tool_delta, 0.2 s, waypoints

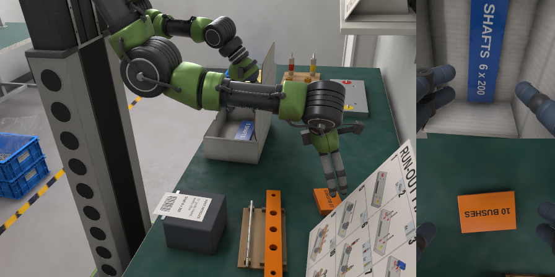R 251 528 692, 24 97 0, -2 0 -100, 94, tips 0 -56 146, 12 55 146, -12 55 147. L 74 499 1017, -4 99 -11, 96 0 -29, 56, tips 0 37 146, 12 -36 146, -12 -36 147. Base. Camera 1417, -3 51 86, 100 7 0

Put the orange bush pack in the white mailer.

R488502551500500500501t500500500i500500500m500500500 L500500500500500501499t500500500i500500500m500500500 B500500500
